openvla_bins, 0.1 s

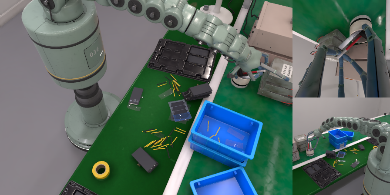R 494 -115 1010, 68 21 70, 23 -97 8, 7, tips 0 -10 191, 104 -34 189, 6 8 191, -6 8 191, -103 -33 189. Camera 1647, -1 -58 -82

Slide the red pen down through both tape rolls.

125 121 115 125 128 137 0 128 128 128 128 128 128 128 128 128 128 128 128 128 128 128
